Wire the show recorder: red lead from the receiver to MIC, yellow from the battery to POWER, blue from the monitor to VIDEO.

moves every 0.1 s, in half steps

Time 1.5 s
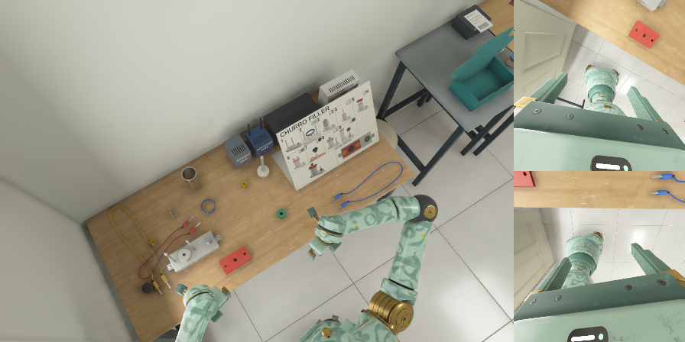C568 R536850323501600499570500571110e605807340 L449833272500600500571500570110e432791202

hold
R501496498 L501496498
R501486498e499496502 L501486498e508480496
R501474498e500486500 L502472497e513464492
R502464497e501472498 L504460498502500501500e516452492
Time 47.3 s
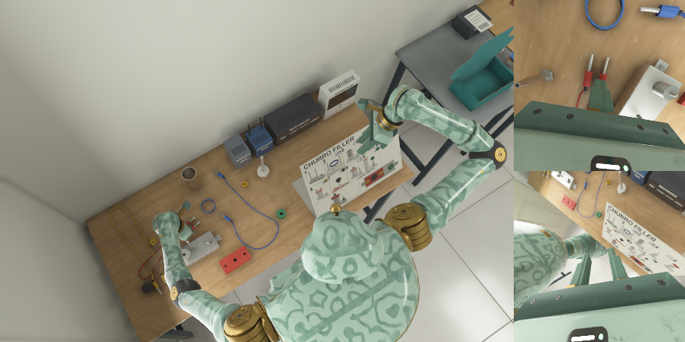C568 R561790384460590485514522597032e643771368 L412903354516597517571501430000e429823282

hold
hold
hold
L501494498
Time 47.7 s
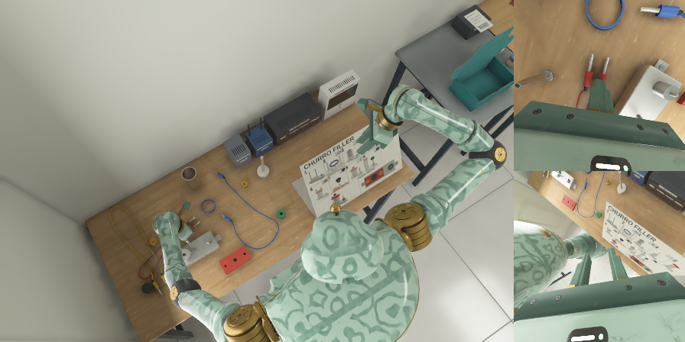C568 R561790384460590485514522597032e643771368 L412903354517597517571501430000e429823282

L503486500500500500531
L505484496
L509488491
L506494492
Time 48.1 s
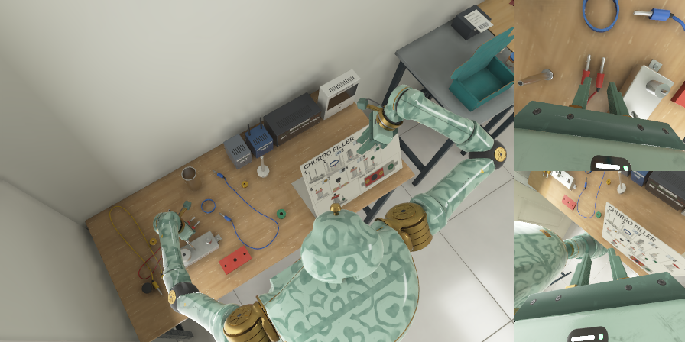C568 R561790384460590485514522597032e643771368 L413901353516597517571501430031e428824279

hold
hold
L500500500498500499489
L501504498498498499500
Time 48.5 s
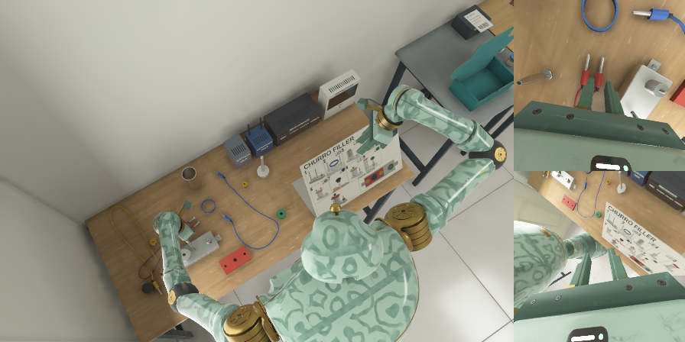C568 R561790384460590485514522597032e643771368 L413901353517597517571500430020e427824279

L502508497499494502500
L504510498499494502500
L504510498499494502500
L503510500497494500500
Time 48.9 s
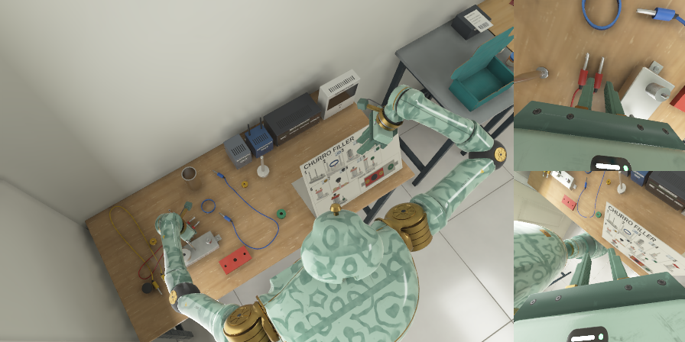C568 R561790384460590485514522597032e643771368 L414903352515597517574500433020e428824279

L501512498
L500510500
L498510499
L498510499
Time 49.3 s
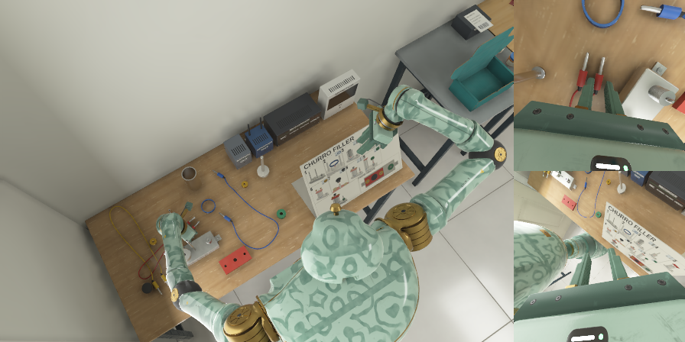C568 R561790384460590485514522597032e643771368 L413905352515598516575499434020e429825280

L500512500
L502512501
L500510500
L501512498
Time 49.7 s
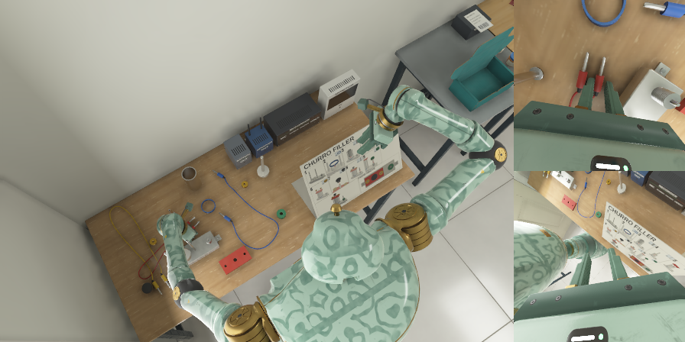C568 R561790384460590485514522597032e643771368 L413907352515598516575500434020e430825282

L501500498
hold
hold
hold
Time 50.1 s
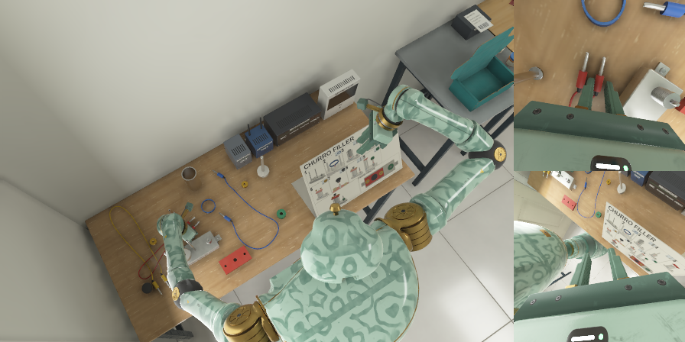C568 R561790384460590485514522597032e643772368 L414907352515598516575499434020e430825281

L500500500
hold
hold
hold
L500500500500500500480
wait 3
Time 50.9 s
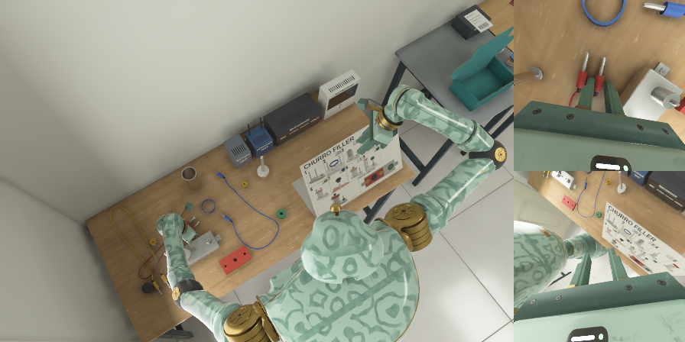C568 R561790384460590485514522597032e643771368 L414907352515598516575499434020e430825281

hold
hold
hold
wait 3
R499500502502502497500 L494472501
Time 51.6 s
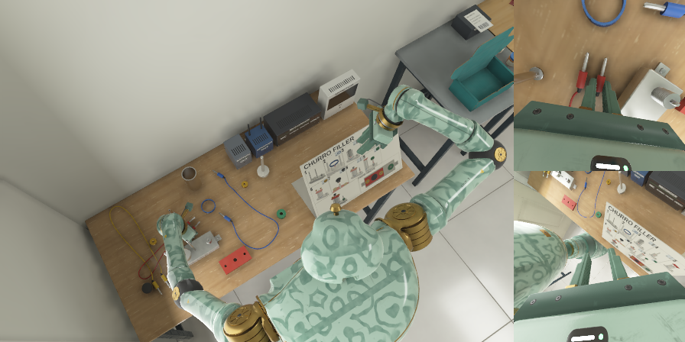C568 R561790384460590485514522597032e643771368 L413907352515598516575499434013e430825281

R498502503505504494500 L486440502500498500500
R491506509508504489500 L473408500501494498500
R487510515512506487500 L461392496502490497500
R479510522513508485500 L452382488502486494500
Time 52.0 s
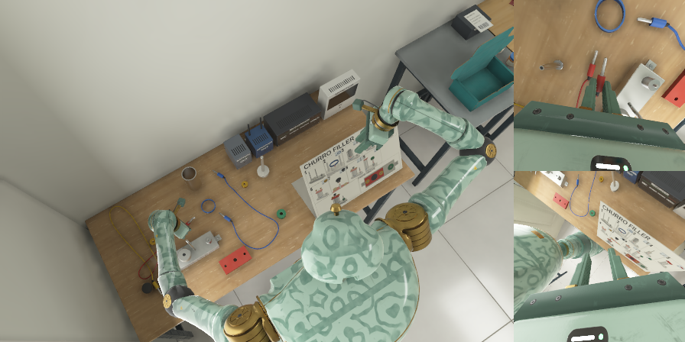C568 R559791386466594492518515597032e638776373 L408890352515597518578500437013e423821275

R475512524512508484500 L451384479503484492500
R473514527512508484500 L449386471503482492500
R470514528512508484500 L450386467503480492500
R470514528512508484500e457494533 L450386464503480492500
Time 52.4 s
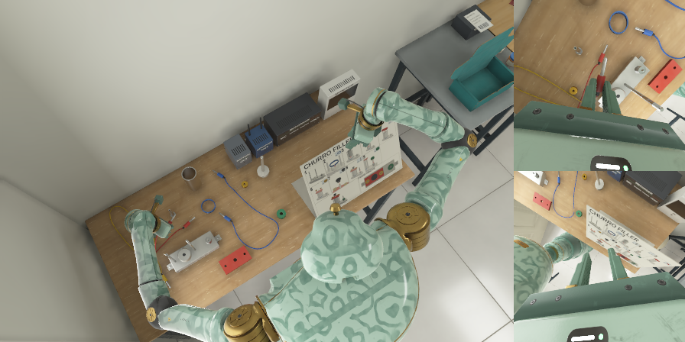C568 R554794392477597501525505597032e627778382 L398866347516596522585498447013e414812266

R470516528511510485500e457486528 L448390463506478492500
R471516531511510485500e459486527 L445390460506478492500
R469516529511508485500e457484526 L444392462505478494500
R469514529511508485500e459478522 L444388465505478494500
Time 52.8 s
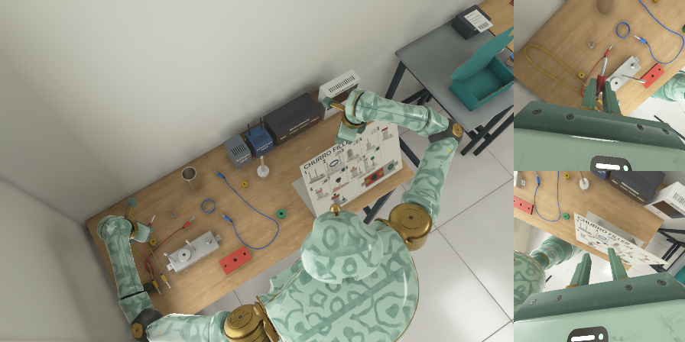C568 R547798398488599509531495595032e618775387 L387844339517594528592495461013e408801258

R470514528509508487500e462478519 L446390466505478494500
R475512524505508489500e467480515 L452396471506482495500
R482510519504506491500e471492513 L462408478505486496500
R489506512504504495500e483496507 L476428485502490497500
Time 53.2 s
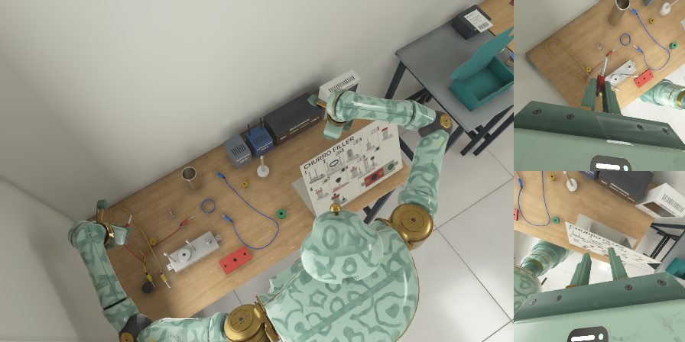C568 R542801403498599514536488593032e610771391 L377823333516593534596493473013e404791254

R494504505e490498503 L489452492
Re497498500 L497474498
hold
L500498500
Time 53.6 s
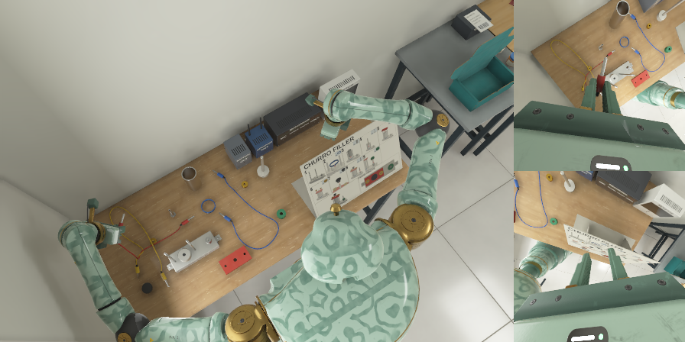C568 R541801404498599515536487592032e609771391 L375817332516592534597492475013e403788254

hold
hold
hold
hold
L500486500504496501500
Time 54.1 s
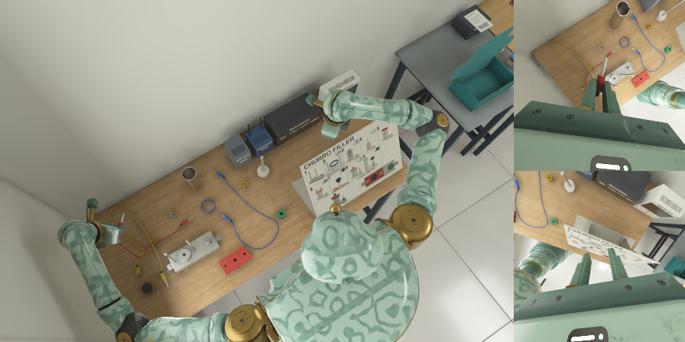C568 R541801404498599515536487592032e609771391 L375816332516592534597492475013e403788254

L500472500510490500500
L498450499516488499500
L498432496516488499500
L496422495514488501500
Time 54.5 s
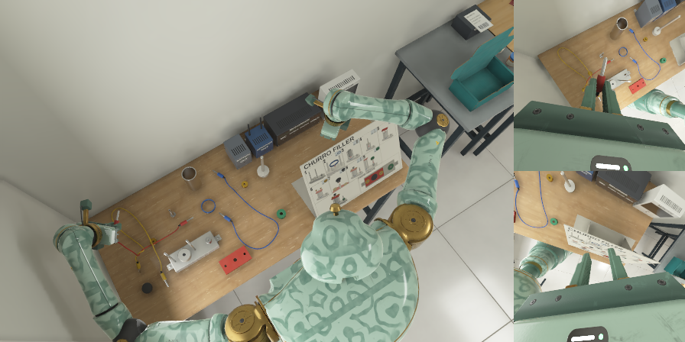C568 R541801404498599515536487592032e609771391 L375807332513589544598494482013e403786250

L495424496513490499500
L497424498513490499500
L495426496513490499500
L496430495512492501500
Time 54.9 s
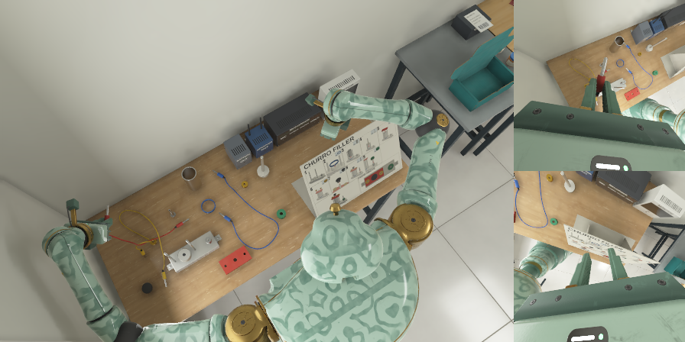C568 R541801404498599515536487592032e609771391 L374791331510584553599495489013e402780248

L496440495509494501500
L500456497507496500500
L498470499
L498484499502498501500
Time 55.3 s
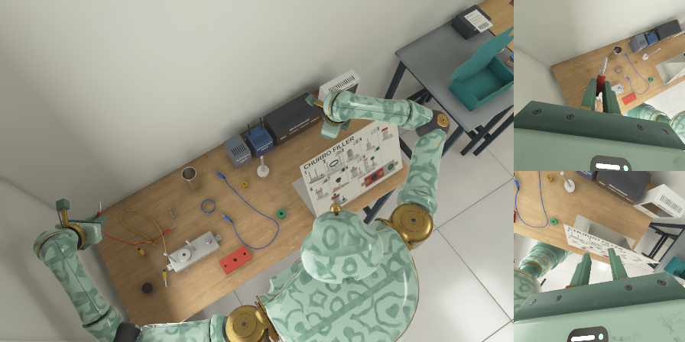C568 R541801404498599515536487592032e609771391 L373781330508582557600496492013e402777249

hold
hold
hold
hold
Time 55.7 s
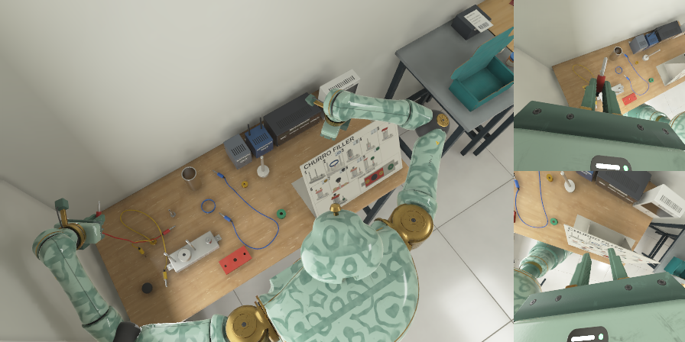C568 R541801404498599515536487592032e609771391 L373781330507582557600497493013e402777249

hold
hold
hold
hold
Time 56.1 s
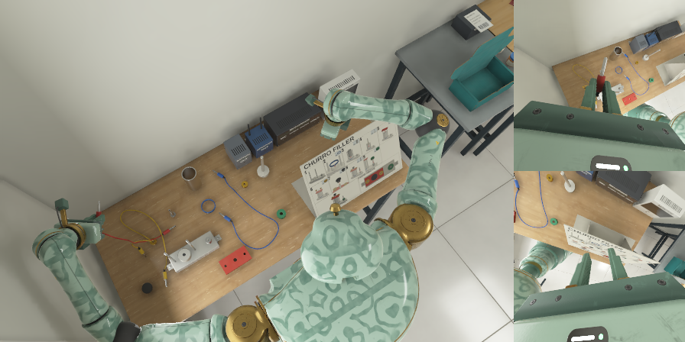C568 R541801404498599515536487592032e609771391 L373781330507582557600497493013e402777248

hold
L502490501506496499500
L500478503510494500500
L499462504512490501500
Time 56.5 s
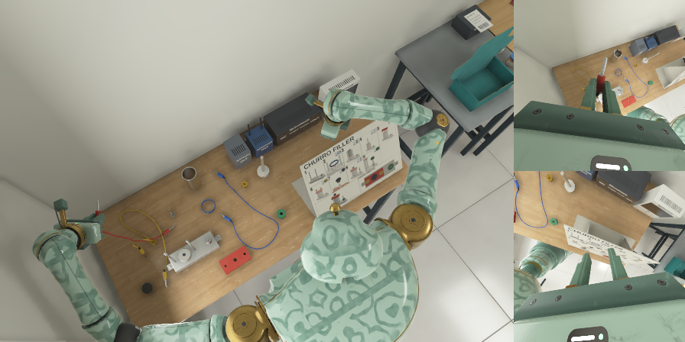C568 R541801404498599515536487592032e609771391 L373779331506580560600497495013e402777248

L501446506513490502500
L503440507513490502500
L501438506512492501500
L501440506510492503500
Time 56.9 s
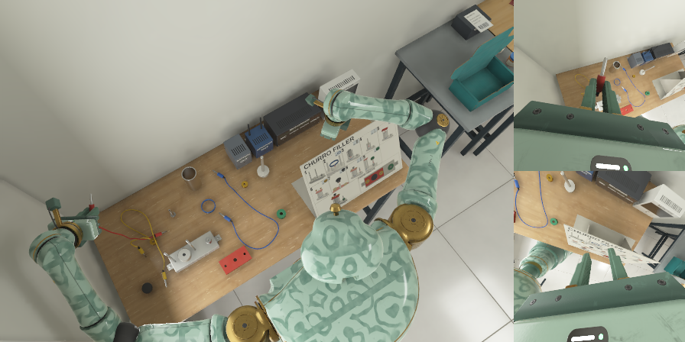C568 R541801404498599515536487592032e609771391 L373767332500574567600498502013e402774248

L500440507510492503500
L501440508510492503500
L501440506509492501500
L501438506509492501500
